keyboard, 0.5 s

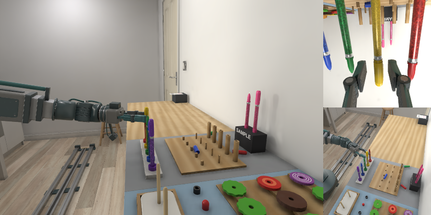R -72 183 652, 99 7 -9, 10 0 100, 36. Base. Camera 1141, 0 22 98, 100 2 0

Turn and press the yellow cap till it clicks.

> r8 i1 j18
